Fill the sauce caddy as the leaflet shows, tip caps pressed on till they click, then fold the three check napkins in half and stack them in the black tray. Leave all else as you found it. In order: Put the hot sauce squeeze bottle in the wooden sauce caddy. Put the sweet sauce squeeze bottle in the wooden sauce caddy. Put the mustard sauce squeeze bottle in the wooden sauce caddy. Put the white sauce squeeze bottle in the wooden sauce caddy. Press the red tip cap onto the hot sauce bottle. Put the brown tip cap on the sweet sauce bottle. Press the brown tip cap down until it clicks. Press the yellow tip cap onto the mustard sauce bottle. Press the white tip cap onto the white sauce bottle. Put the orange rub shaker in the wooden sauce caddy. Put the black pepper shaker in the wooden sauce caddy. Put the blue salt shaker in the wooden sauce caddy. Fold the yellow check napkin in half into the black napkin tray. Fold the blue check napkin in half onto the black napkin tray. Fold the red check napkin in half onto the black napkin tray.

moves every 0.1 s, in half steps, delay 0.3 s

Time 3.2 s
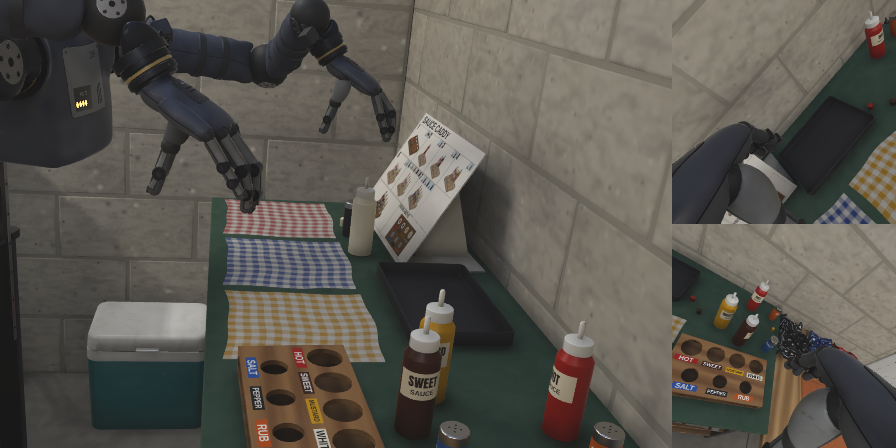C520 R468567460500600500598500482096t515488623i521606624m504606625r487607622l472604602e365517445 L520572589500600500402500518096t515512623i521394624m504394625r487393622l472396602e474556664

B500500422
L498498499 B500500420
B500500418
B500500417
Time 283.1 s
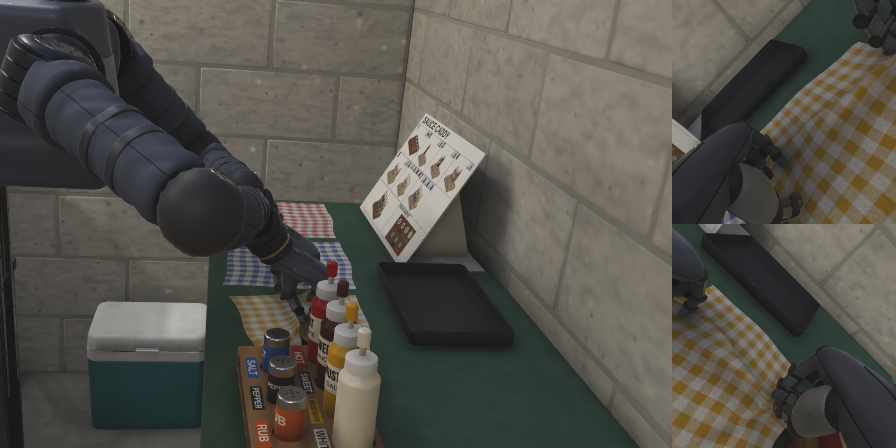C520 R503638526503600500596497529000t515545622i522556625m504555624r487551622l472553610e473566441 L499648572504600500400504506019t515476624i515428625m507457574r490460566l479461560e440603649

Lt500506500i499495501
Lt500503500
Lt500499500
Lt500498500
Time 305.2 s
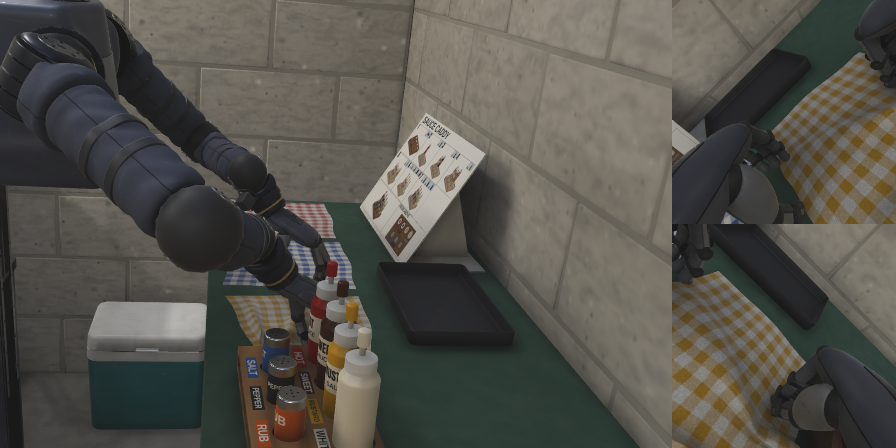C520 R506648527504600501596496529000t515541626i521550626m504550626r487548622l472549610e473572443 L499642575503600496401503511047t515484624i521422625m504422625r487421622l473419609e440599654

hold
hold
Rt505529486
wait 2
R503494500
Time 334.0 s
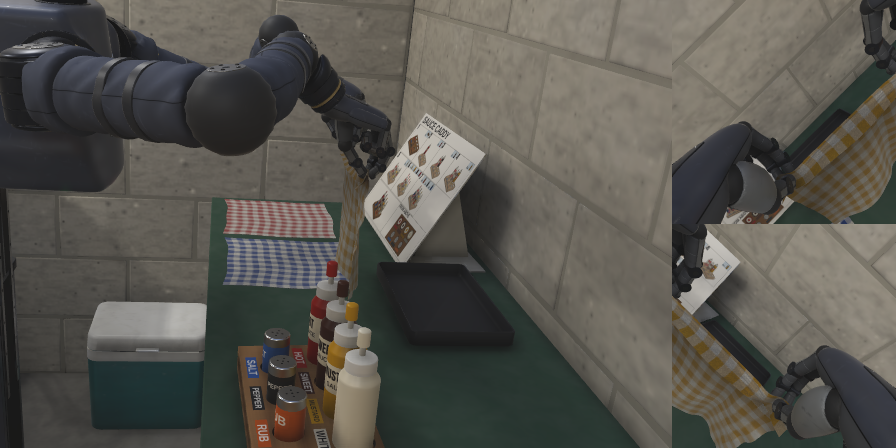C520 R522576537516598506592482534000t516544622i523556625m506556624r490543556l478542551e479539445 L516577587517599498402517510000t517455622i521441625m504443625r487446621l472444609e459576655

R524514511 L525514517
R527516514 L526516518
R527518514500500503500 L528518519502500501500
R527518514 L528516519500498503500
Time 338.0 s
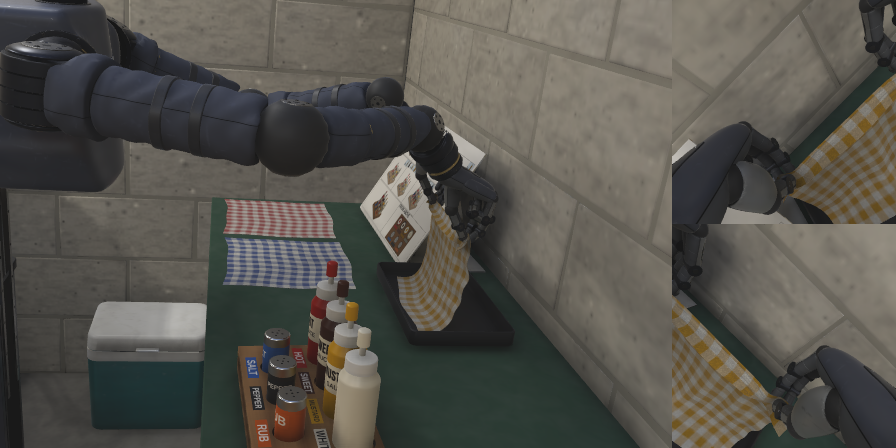C520 R569605552507600503594493533000t516544622i523556625m506556624r490543556l478542551e494552477 L562605601507600499401507508000t517455622i521441625m504443625r487446621l472444609e467578643

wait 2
R505502497 L503504502
R510504497499500502500 L508504503
R514504498 L512504504
R518504499 L515506504
R520506500 L516506502
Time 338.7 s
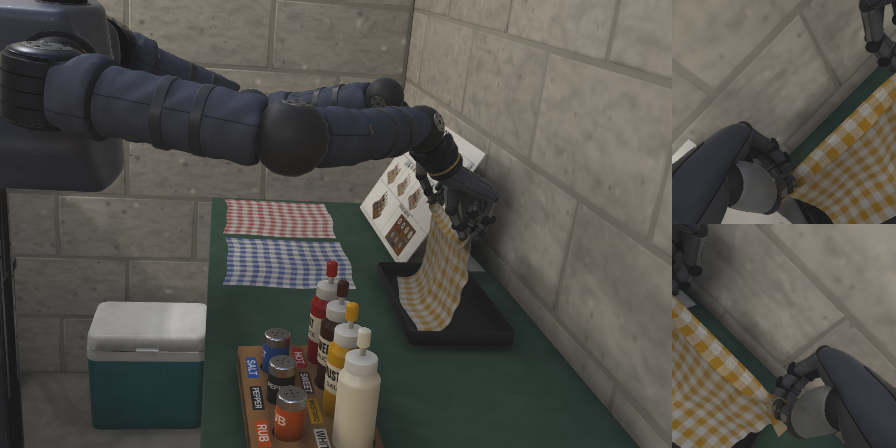C520 R569605552507600503594493533000t516544622i523556625m506556624r490543556l478542551e494552477 L563605601507600499401507508000t517455622i521441625m504443625r487446621l472444609e467578642

R521506499 L518506504
R521506499 L518506504500500503500
R521506499499500502500 L518506504
R521506499 L518504504
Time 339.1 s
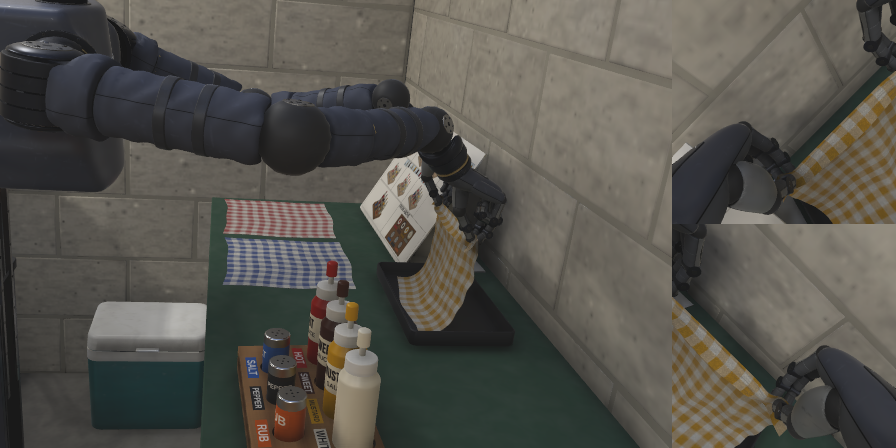C520 R573605552506600503594493534000t516544622i523556625m506556624r490543556l478542551e495553481 L566605602507600499401507508000t517455622i521441625m504443625r487446621l472444609e468577640

R517506501 L516504505
R516506500 L513504503
R511504499 L509504502
R507502498
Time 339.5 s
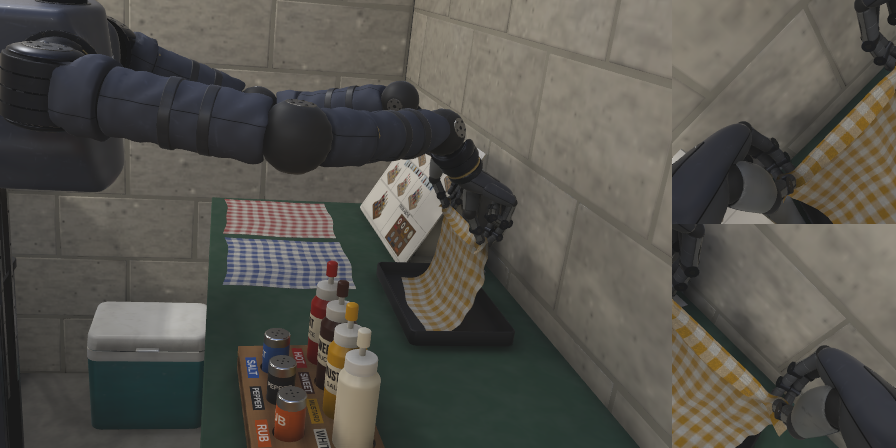C520 R577606553505600502594494534000t516544622i523556625m506556624r490543556l478542551e495553486 L570606602506600499401506509000t517455622i521441625m504443625r487446621l472444609e471575637

hold
hold
hold
hold
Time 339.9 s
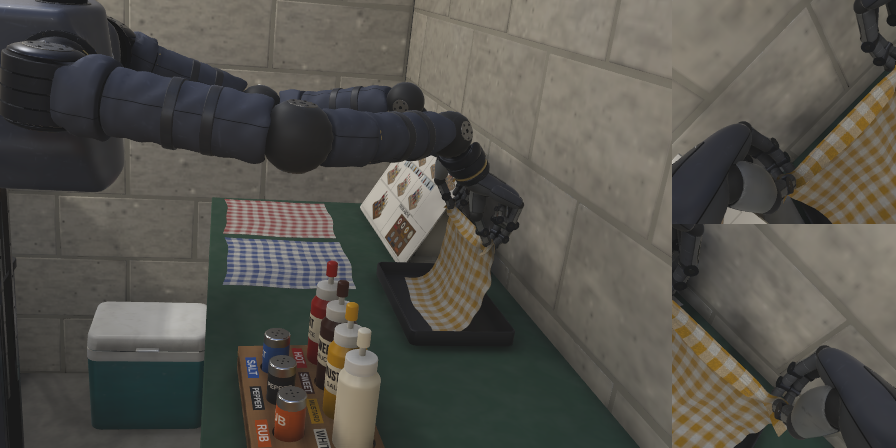C520 R580607553505600502594494534000t516544622i523556625m506556624r490543556l478542551e496554488 L572607602506600499401506509000t517455622i521441625m504443625r487446621l472444609e472574635

R495500496 L494502501
R490500497 L489500501
R485498496 L484500500
R481496495e499490479 L480498500
R477496494 L477496497
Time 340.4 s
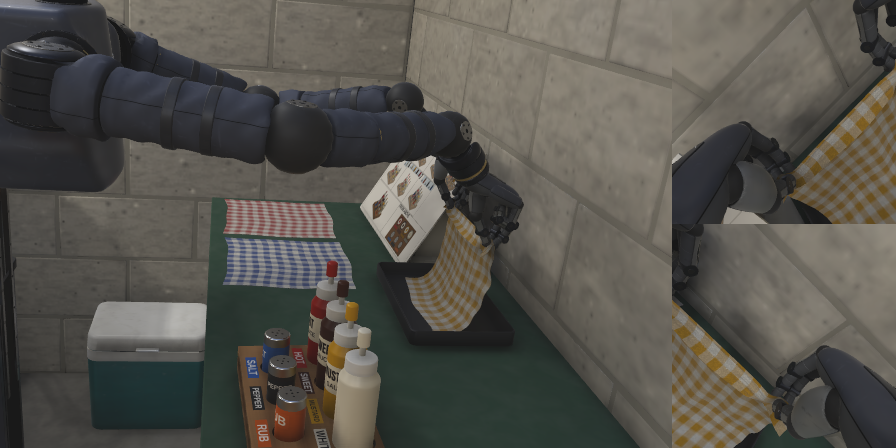C520 R579607553505600502594494534000t516544622i523556625m506556624r490543556l478542551e496554488 L571607602506600499401506508000t517455622i521441625m504443625r487446621l472444609e472574636

R472496493 L474496497
R472496493 L473496499
R472496493 L473496499
R472496493 L473496499
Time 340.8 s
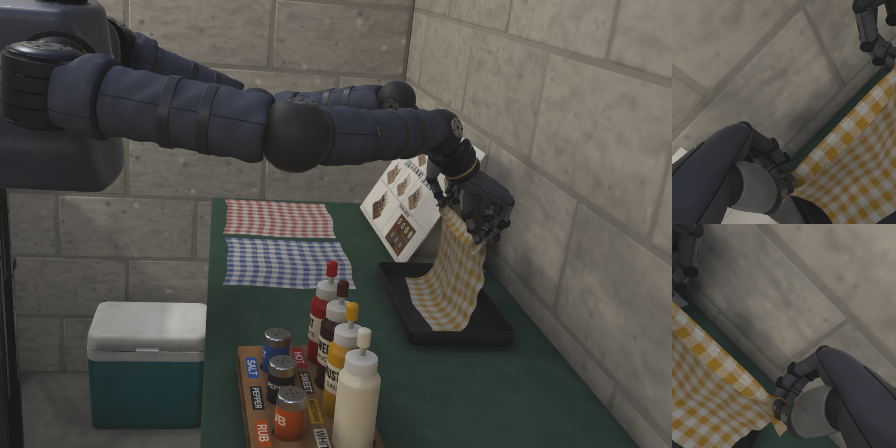C520 R575606552506600502594494534000t516544622i523556625m506556624r490543556l478542551e495553484 L567606602506600499401506509000t517455622i521441625m504443625r487446621l472444609e470576638

R474496495 L473496499
R477496494 L476496499
R479496494 L480498500
R484498495 L484498498
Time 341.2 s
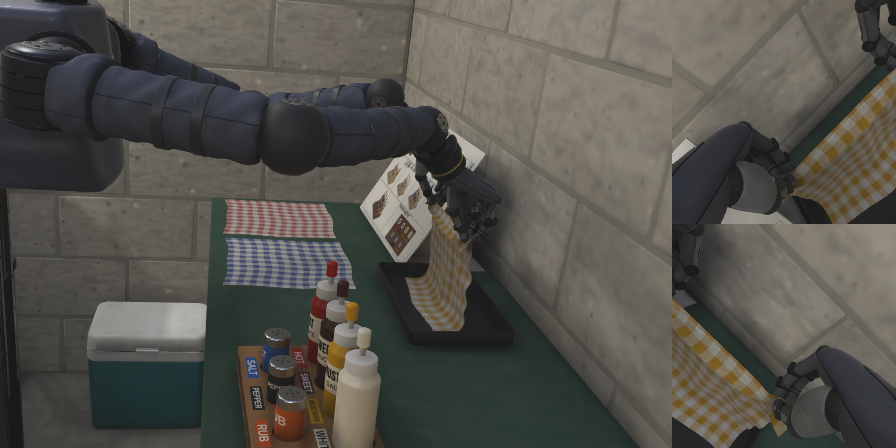C520 R569605552505600502594494534000t516544622i523556625m506556624r490543556l478542551e494552478 L561605601506600499401506509000t517455622i521441625m504443625r487446621l472444609e467578642

R488498496 L487498500
hold
hold
R500500497
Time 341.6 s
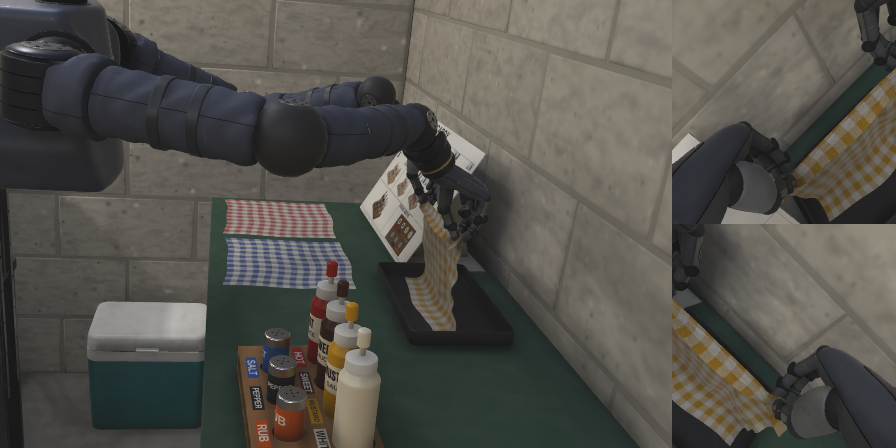C520 R565604551505600502594494534000t516544622i523556625m506556624r490543556l478542551e494552475 L557604600506600499401506509000t517455622i521441625m504443625r487446621l472444609e465579644

hold
hold
hold
hold
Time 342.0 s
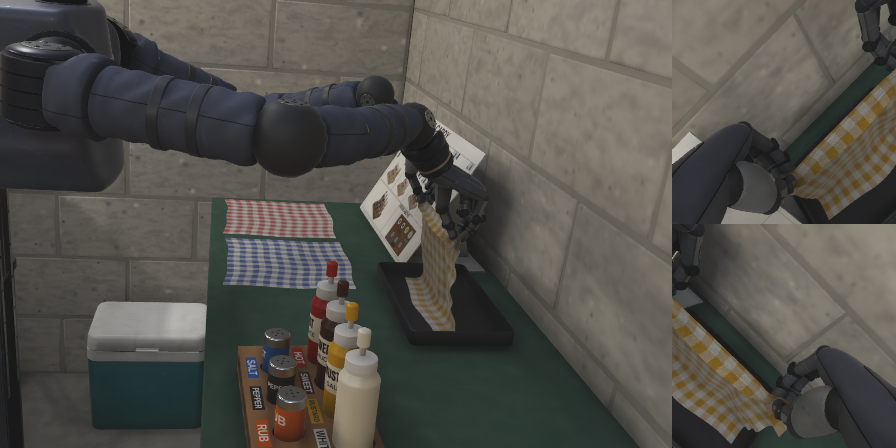C520 R564604551505600502594494534000t516544622i523556625m506556624r490543556l478542551e494552474 L557604601506600499401506508000t517455622i521441625m504443625r487446621l472444609e464580645

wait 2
R497498498 L494496501
R492494497 L492492501
R488488496 L487490500
R485486496 L486488499
R484484495e497486488 L483484499
R481482495e499480489 L480482500
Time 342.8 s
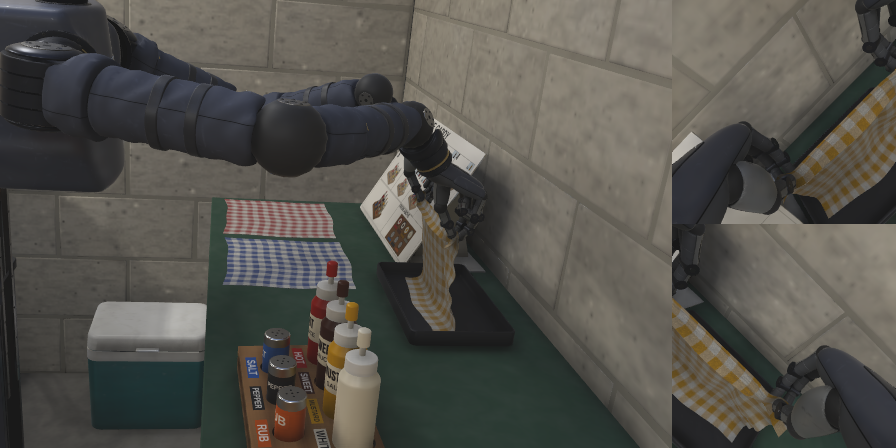C520 R563603551505600502594494534000t516544622i523556625m506556624r490543556l478542551e493551474 L556603600506600499401506508000t517455622i521441625m504443625r487446621l472444609e464579645

R479480494e497484488 L478480498e497492513
R479480494 L478482498
R481478495 L480478500
R479482494 L480480500
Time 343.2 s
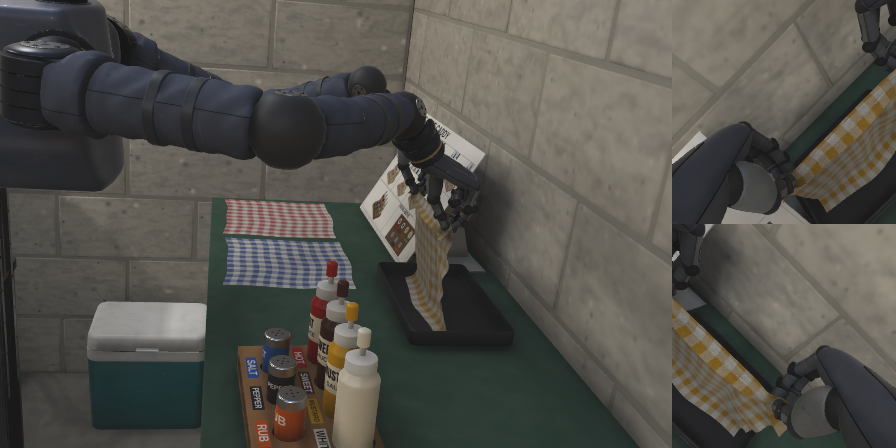C520 R560600550505600502594494534000t516544622i523556625m506556624r490543556l478542551e493548471 L552600600506600499401506508000t517455622i521441625m504443625r487446621l472444609e463579647

R481480495 L480480500
R482482496 L482482501
R485486496 L484486500
R488488496 L487488500
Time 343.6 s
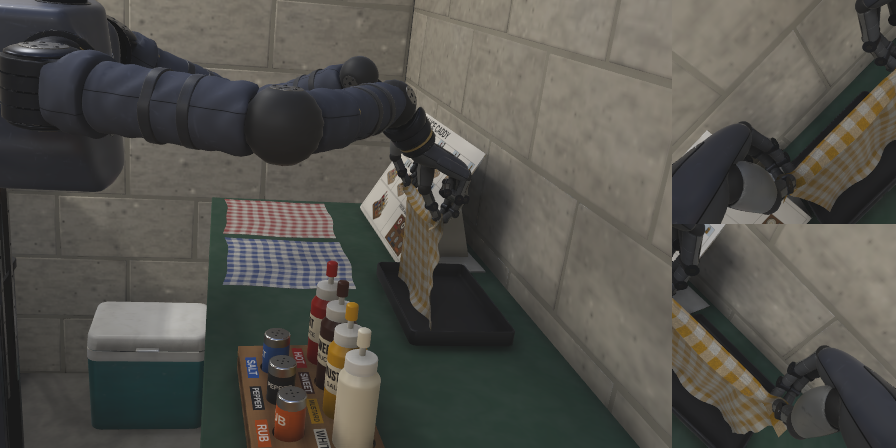C520 R555596550505600502594494534000t516544622i523556625m506556624r490543556l478542551e492547468 L548596599506600499401506509000t517455622i521441625m504443625r487446621l472444609e462578650

R491490495 L490490500
R492494497 L494492501
L497496500
hold
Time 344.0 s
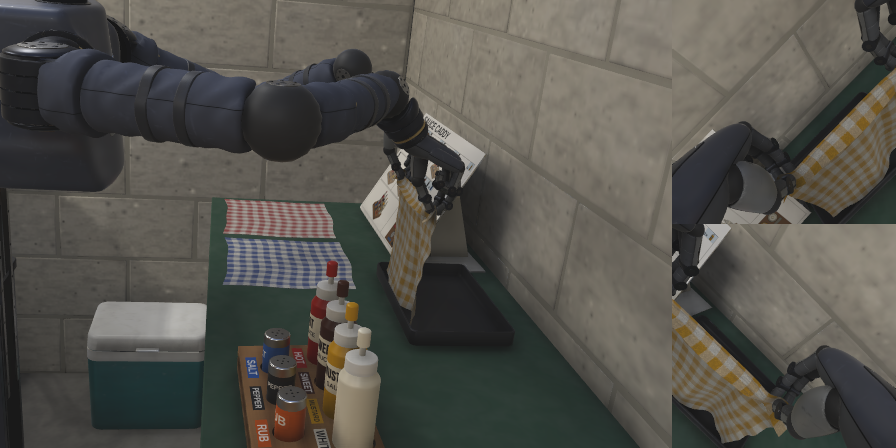C520 R552592549505600502594494534000t516544622i523556625m506556624r490543556l478542551e491545467 L545593599506600499401506508000t517455622i521441625m504443625r487446621l472444609e462577651

R504502498 L502502501
R506506499 L503506502
R506510499 L506510502
R508512499 L509512502
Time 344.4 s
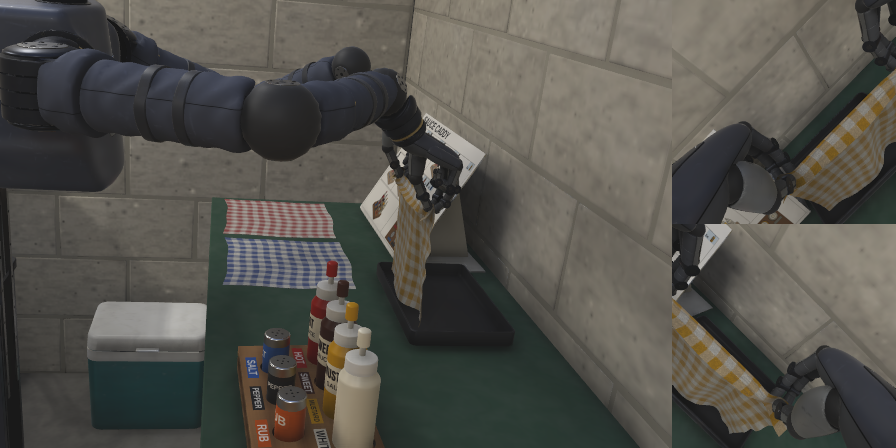C520 R552592549505600502594494534000t516544622i523556625m506556624r490543556l478542551e491545466 L544592599506600499401506508000t517455622i521441625m504443625r487446621l472444609e462577651

R511516499 L510516503
R514518498 L510520503
R518520499 L513522503
R520520500 L518522504
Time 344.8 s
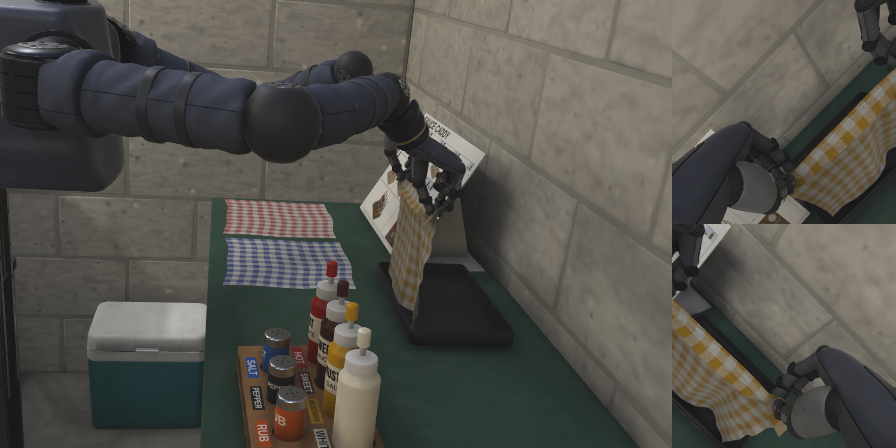C520 R553594550505600502594494534000t516544622i523556625m506556624r490543556l478542551e492546467 L546594599506600499401506508000t517455622i521441625m504443625r487446621l472444609e462577651

R522520502 L522520505
R524518501 L522518505
R526516500 L523516503
R527514501 L525516504
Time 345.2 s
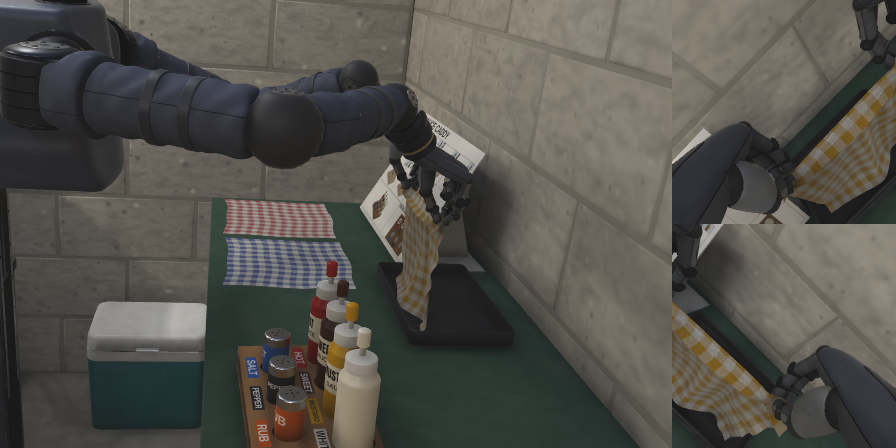C520 R557598550505600502594494534000t516544622i523556625m506556624r490543556l478542551e492548469 L549598600506600499401506509000t517455622i521441625m504443625r487446621l472444609e462579649

R527514501 L526514505
R527514501 L526514505
R526514503e505498519 L525514504
R524514501e505498519 L525512504
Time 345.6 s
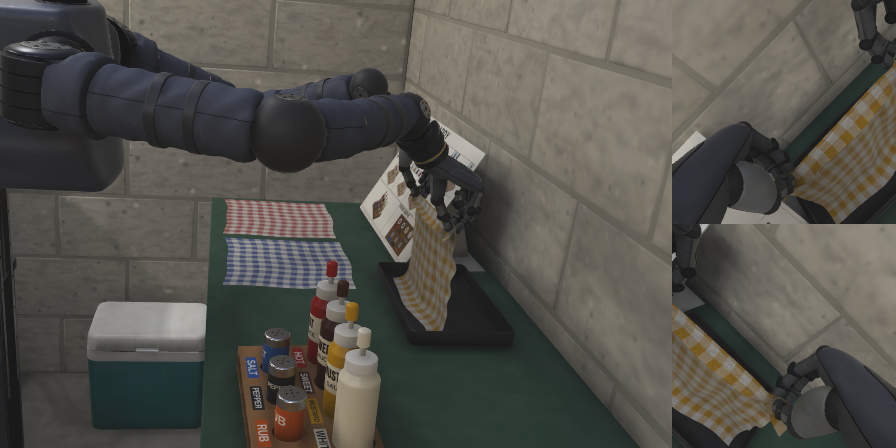C520 R563601551505600502594495534000t516544622i523556625m506556624r490543556l478542551e493550472 L554602600505600499401506509000t517455622i521441625m504443625r487446621l472444609e463579647

R526512500e504506518 L525512504
R524512501 L525512504
R523512500 L522512505
R520512500 L519510505
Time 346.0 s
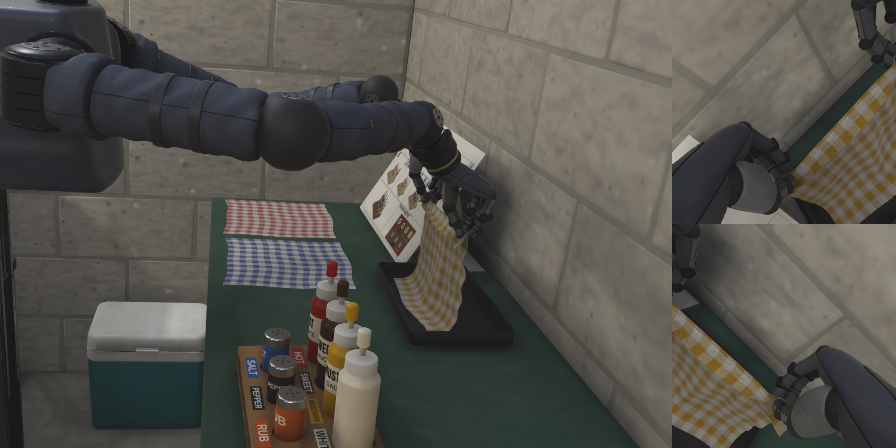C520 R568604551505600502594495534000t516544622i523556625m506556624r490543556l478542551e494550477 L559604601505600499401505508000t517455622i521441625m504443625r487446621l472444609e466579644

R516508500 L516508502
R513506500 L513506503
hold
hold
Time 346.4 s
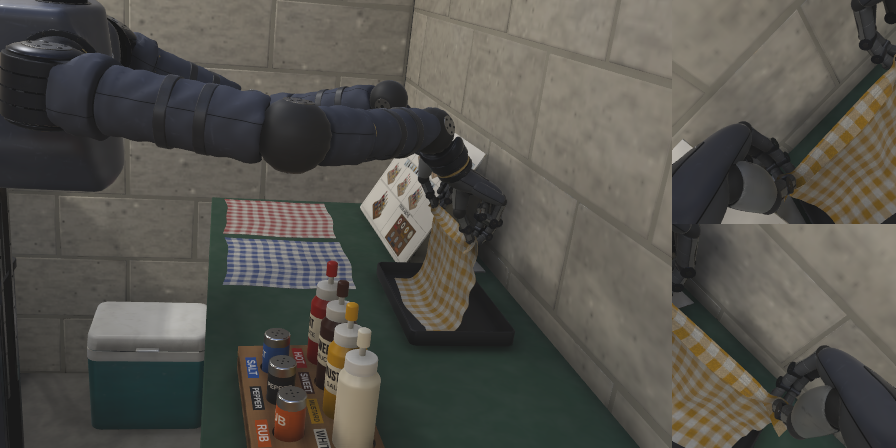C520 R573606552505600502594495534000t516544622i523556625m506556624r490543556l478542551e495552481 L564607601505600499401506509000t517455622i521441625m504443625r487446621l472444609e467578641

hold
hold
hold
hold
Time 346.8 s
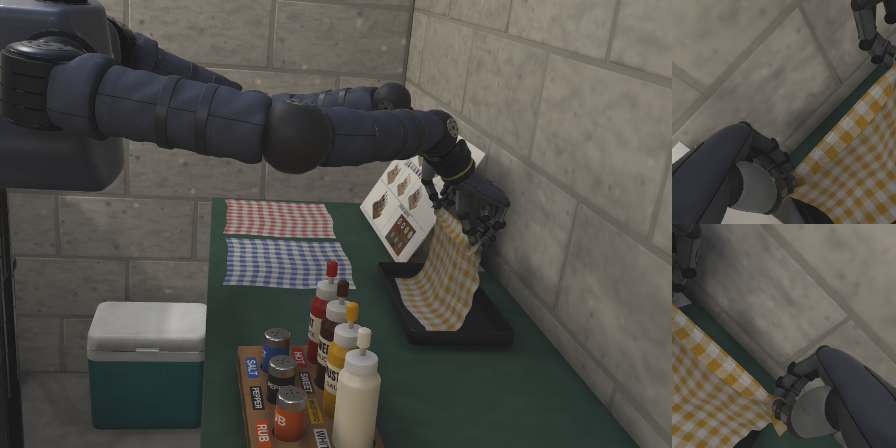C520 R574606552505600502594494534000t516544622i523556625m506556624r490543556l478542551e495553482 L565607602506600499401506508000t517455622i521441625m504443625r487446621l472444609e468577640

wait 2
R502504497 L502504501
R507508498 L506508502
R508514499 L509512502
R511518499 L510516503
R514520498 L513518503
R514520501 L515522504
R516522500500500497500 L516522505501498498500
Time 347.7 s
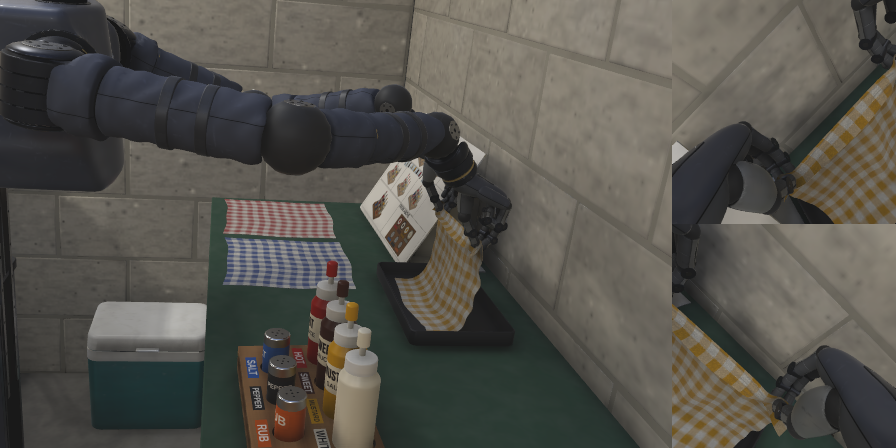C520 R575608552505600502594494534000t516544622i523556625m506556624r490543556l478542551e495553483 L566609602506600499401506508000t517455622i521441625m504443625r487446621l472444609e468578639

R516524500 L516522502
R516524500 L516522502500500497500
R516522500 L515522504
R514522501501500498500 L515522504
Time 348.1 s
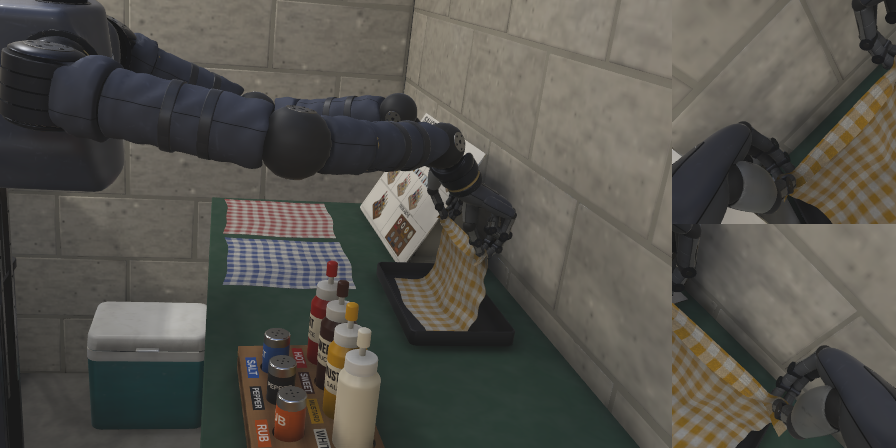C520 R578612553506600502594494534000t516544622i523556625m506556624r490543556l478542551e495556487 L569613602506600499401506508000t517455622i521441625m504443625r487446621l472444609e469578636

R516522500 L515522504
R516522500 L516520502501500498500
R517522501 L516522502
R516524500500500497500 L518522504
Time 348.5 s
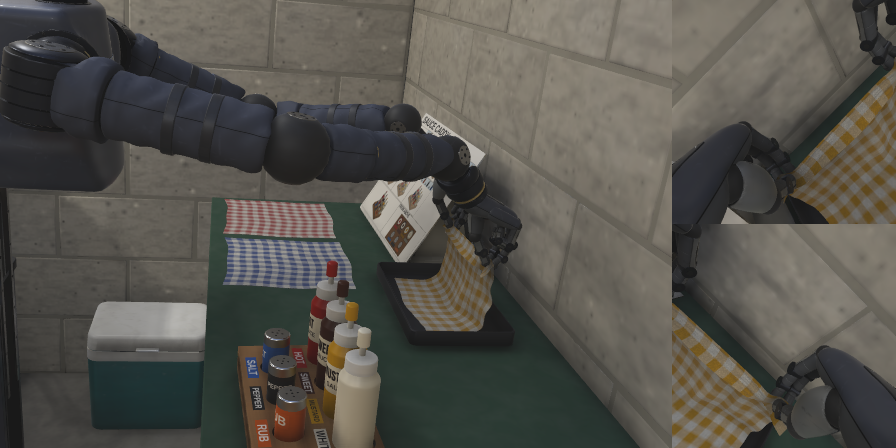C520 R581617553506600503594493534000t516544622i523556625m506556624r490543556l478542551e495559491 L573617603507600499401507508000t517455622i521441625m504443625r487446621l472444609e470579634

R516524500 L518520504500500497500
R513522500 L513520503
R511522499 L510522503
R506524499 L506524502
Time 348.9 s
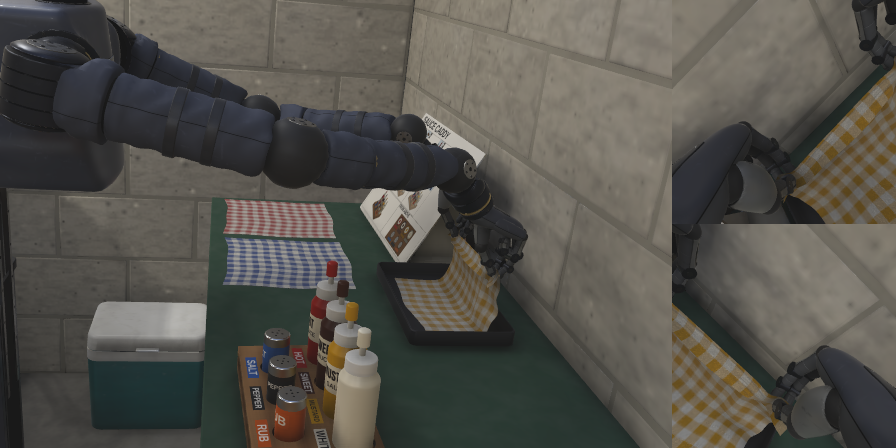C520 R584621554507600503594492534000t516544622i523556625m506556624r490543556l478542551e495562496 L576622603507600499401507508000t517455622i521441625m504443625r487446621l472444609e472578630

R504526498499502502500 L502524501500500503500
R498524499 L497524500
R491524498498500503500 L493522499502500504500
R487522497499500504500 L487522500502500504500
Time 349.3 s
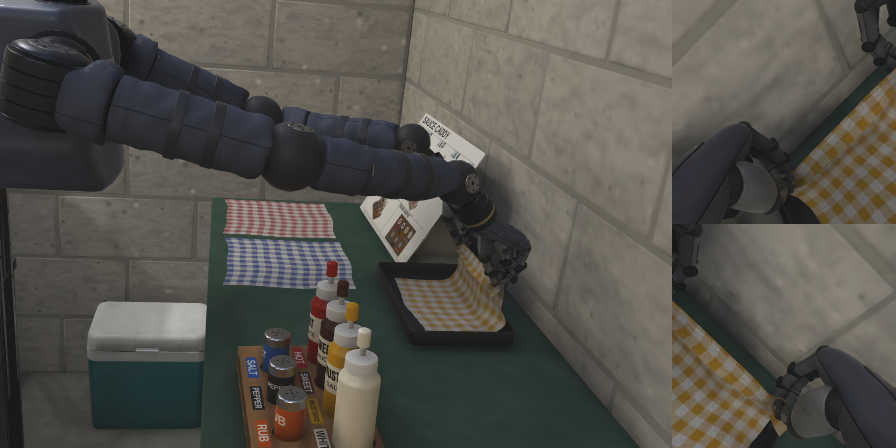C520 R587626554508600503594492534000t516544622i523556625m506556624r490543556l478542551e494565502 L579626603509600499401509508000t517455622i521441625m504443625r487446621l472444609e473578626

R484518495499500504500 L483518499501500506500
R481514495499500504500 L480514500
R478512495496500505500 L478512498501500506500
R478510495496500505500 L476512499501500506500
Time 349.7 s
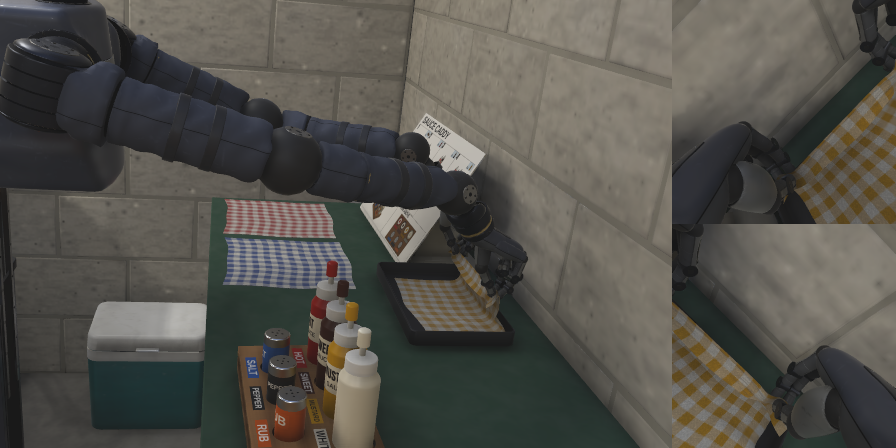C520 R585631554505600502594494533000t516544622i523556625m506556624r490543556l478542551e493567504 L577631603506600499401506508000t517455622i521441625m504443625r487446621l472444609e473579625

R475510496498500506500e503496474 L476512499501500506500
R477512494e503496474 L477512497501500506500e491508518
R477512494498500506500 L478512498501500506500
R477512494498500506500 L478512498501500506500
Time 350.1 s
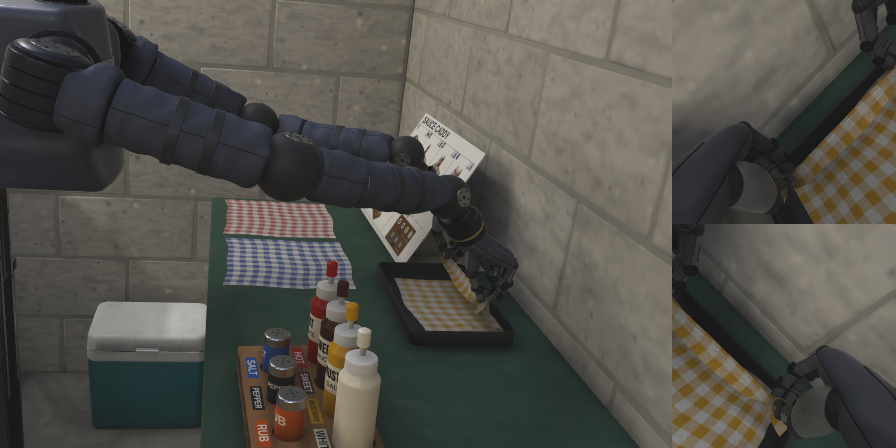C520 R581634553502600500594498533000t516544622i523556625m506556624r490543556l478542551e493568500 L573634603502600499400502508000t517455622i521441625m504443625r487446621l472444609e471582627

R478514495498500506500 L477514500501500508500
R481512495498498506500 L478514498
R484510495498500506500 L483512499501500506500
R487508497 L486510499
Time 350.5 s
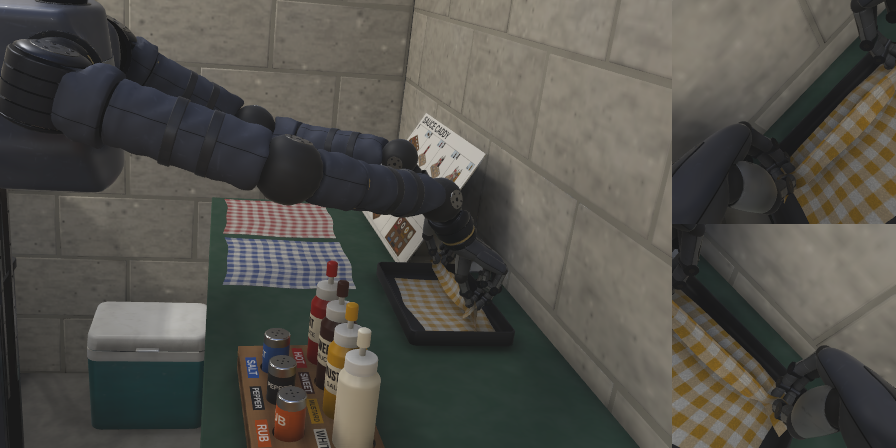C520 R576636552498600500594502533000t516544622i523556625m506556624r490543556l478542551e493567495 L568637602498600500400498508000t517455622i521441625m504443625r487446621l472444609e469584630

R490508497498500503500 L490506500500500503500
hold
hold
R498500499 L499500502
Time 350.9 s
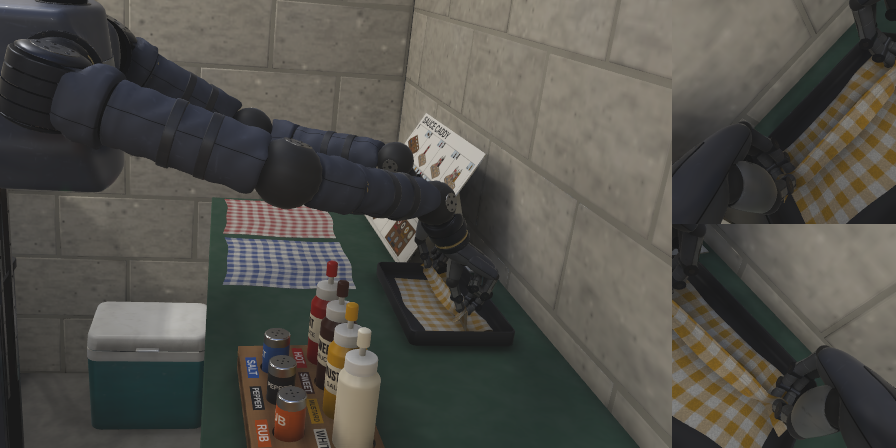C520 R572639552494600498594506533000t516544622i523556625m506556624r490543556l478542551e493568494 L564639601494600500401494508000t517455622i521441625m504443625r487446621l472444609e468586631

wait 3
R497500498 L494502501500500503500
R491502498500500503500 L492504501
R487504497499500504500 L487504500501500506500
R485506496498500506500 L484504500501500506500
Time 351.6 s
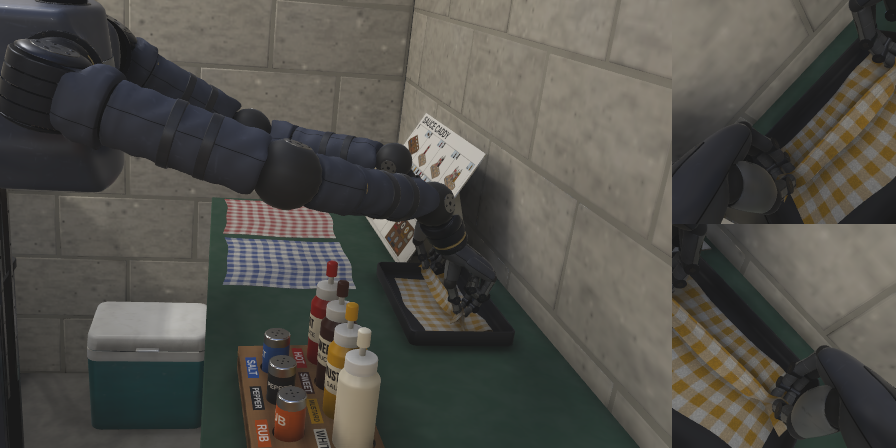C520 R571639552493600498594507533000t516544622i523556625m506556624r490543556l478542551e493568493 L563639601494600500401494508000t517455622i521441625m504443625r487446621l472444609e467586632

R482506496498500506500 L484504500501500506500
R482506496498500506500 L484506500501500506500
R484506495496500505500 L484506500501500506500
R485506496498500506500 L484508500502500507500
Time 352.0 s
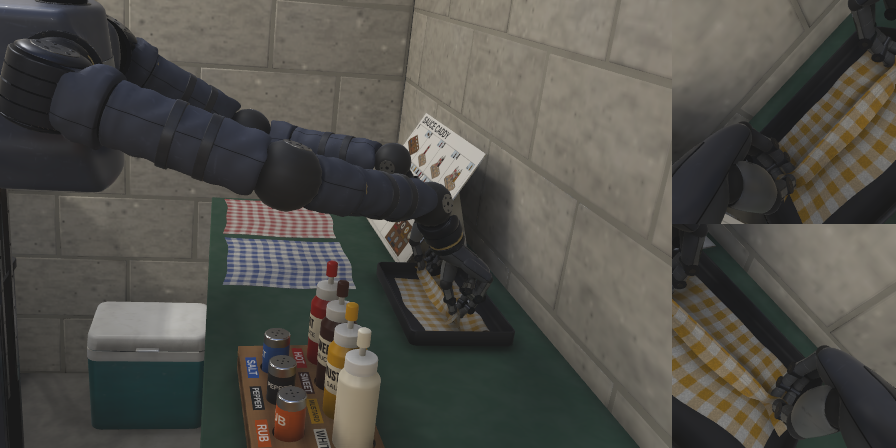C520 R569640552491600497594510533000t516544622i523556625m506556624r490543556l478542551e493569492 L561640601490600500401490508000t517455622i521441625m504443625r487446621l472444609e467586632

R488508499498500506500 L487510500501500506500
R491512498 L493510499499500504500i499512496
R496514499498500503500 L496512502500500503500
R500512497 L500512500500500503500
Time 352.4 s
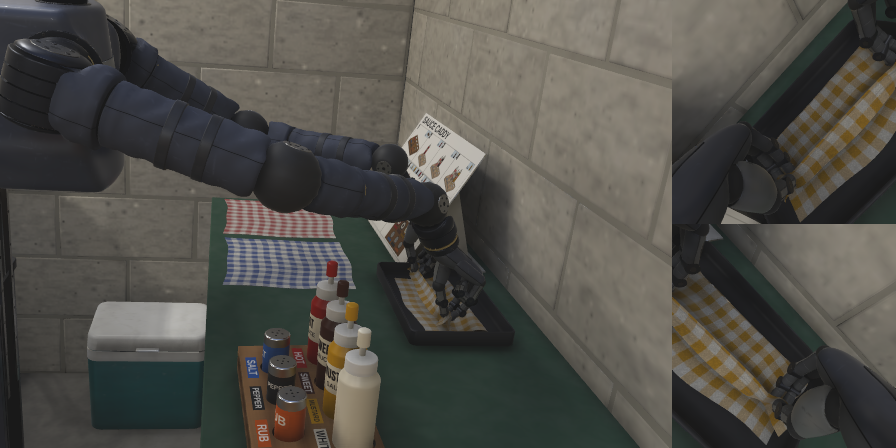C520 R565641551487599496593514533000t516544622i523556625m506556624r490543556l478542551e493569491 L557642601486599501401486508000t517455622i521441625m504443625r487446621l472444609e466587633

R501510498 L502510501
R501508498 L502506501502500501500m500505498
hold
Lr500501500
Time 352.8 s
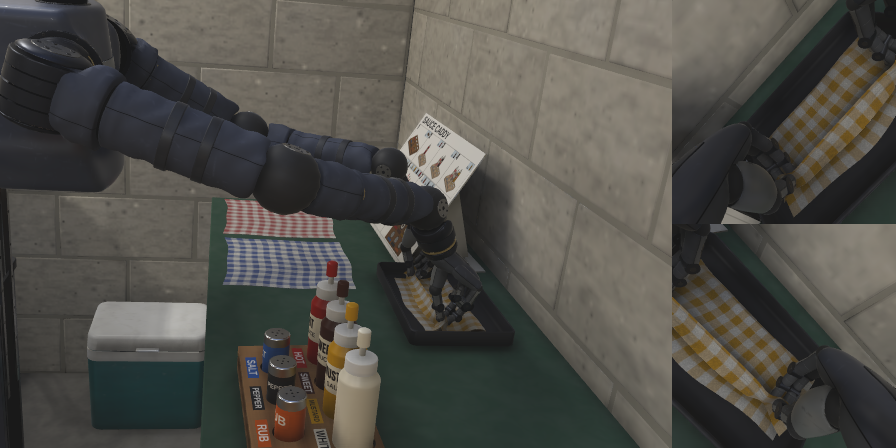C520 R564644551484599494593517533000t516544622i523556625m506556624r490543556l478542551e493570493 L556644601483599501402483508000t517455622i521442625m504443625r487446621l472444609e466588632

R498500499499500502500 Ll500501500
hold
hold
R500500497 L497500500
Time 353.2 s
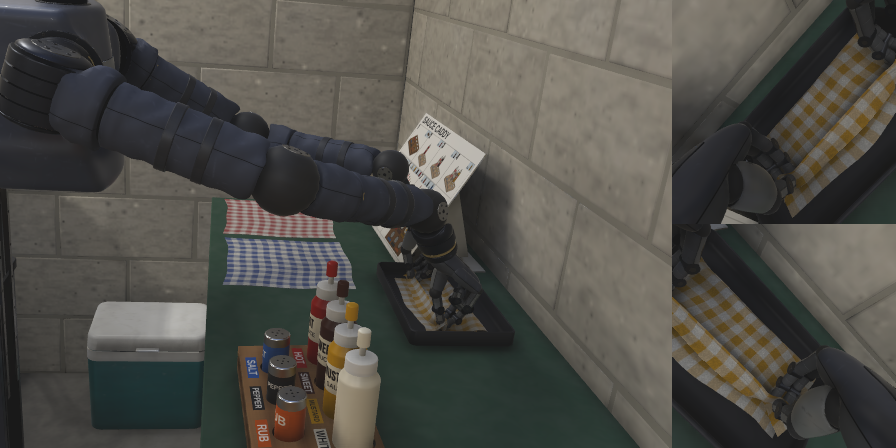C520 R564645551484599494593517533000t516544622i523556625m506556624r490543556l478542551e492570493 L557645601483598501402483508000t517455622i521442625m504443625r487447621l472444609e466588631

R495500496t501506498i499495499m500497499r500499502l500499501 L494500501t500491496i499508497m500502498r500498500l500498500
R492500497t500494501i500503500m500504501r500498505l501497503 L492500501t499505501i499500499m500496500r500492500l500493500
R492500497t499488502i500505500m500506501r500496507l501497508 L492500501t498512502i500498500r500491500
R494500498t499482502i500511500m500512501r500498507 L493500499t498519503i500491501m500490501r500491500l500491500
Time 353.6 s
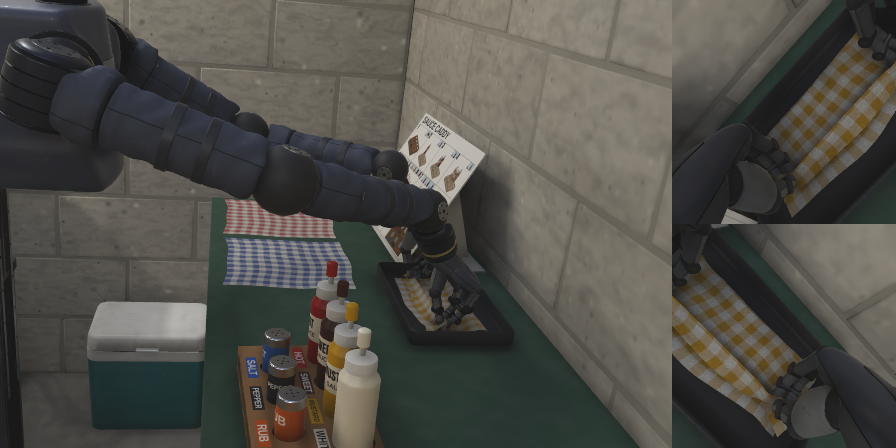C520 R564645551484598494593518533000t516544622i523556625m506556624r490543556l478542551e493570493 L556645600483599501402483508000t517455622i521442625m504443625r487447621l472445609e466588632

R492498501t499490502i500505501m500505501 L494500498t499511502i500495501m500496501r500495500
R492498501t500490501i500508501m500508501r500501503 L494500498t500511500i500491500m500492500r500491500l500490500
R493498499t500496500i500503500m500503500r500500502l500501501 L491500498t500502500i500498500m500498500r500496500l500496500
R493498499t500493500i500507500m500507500 L492498497t500508500i500492500m500492500r500492500l500492500
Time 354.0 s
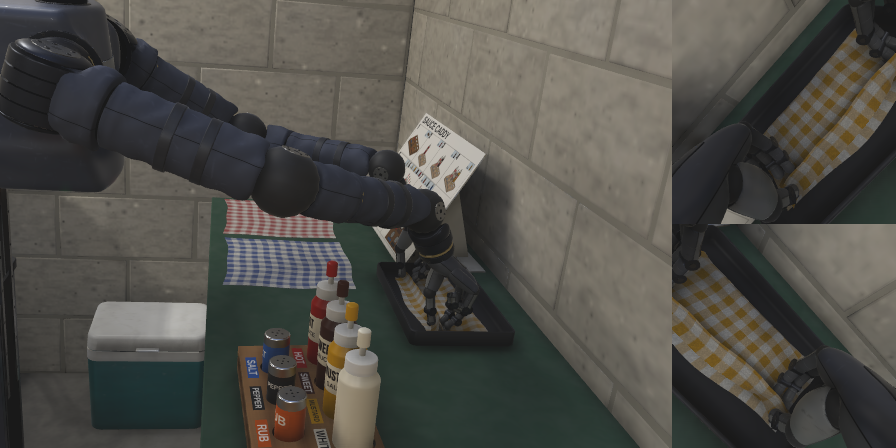C520 R563645551484598494593517533019t515530624i523564625m506565625r490540564l479538558e492570491 L555645601483599501402483508018t515469624i521436625m504436625r487437621l472436609e465589633

R493498499 L494496498
hold
Li500499500
hold
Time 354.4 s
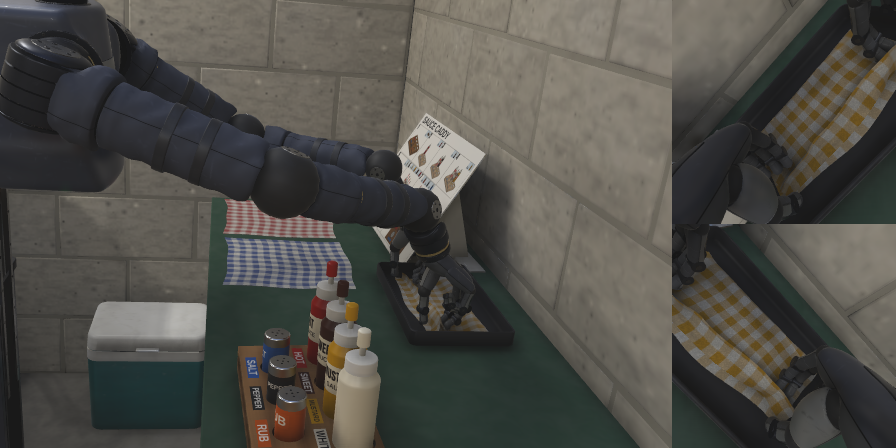C520 R561645550484598494593517533033t515523624i523571625m506571625r490540566l478539560e492570490 L553645600483599501402483508032t515477625i521429626m504429625r487429621l472427609e464589634

hold
R496502499500500503500t500502500i500498500m500498500 L496500499499500502500t500498500r500502500l500501500
R493504499t500504500i500496500m500496500 L493500499499500504500t501493499i500503499m500502499r500504500l500503500
R490504500t500507499i500497499m500497499r500500499 L490502500t500496500i500504500m500504500r500503500
R490502500t500504500i500497500m500497500r500501500 L491502498t500495499i500503500m500501500r500504500l501504500
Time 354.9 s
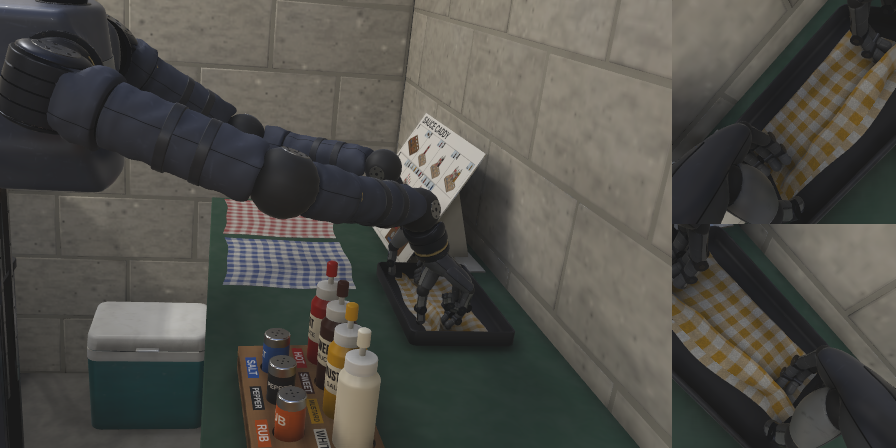C520 R561645550483598494593518533037t515521625i523573626m506573625r490540566l478539560e492570489 L553645600483598501402483508038t515480625i521427625m504426625r487426621l472425609e464590634

R490502497t500504499m500498499 L490502500t500490498i500505500m500503500
R490502497t501508498i500495499m500496499r500500498l501500498e502492491 L490502500t500497500m500505500r500504500l500504500
R491502498499500502500t500499500i500499500m500500501r500499500l501500500 L491502498l500503500
R493498499t500504499i500497499m500498499r500500499l500500499 L491500498m501500500r500504500l500505500
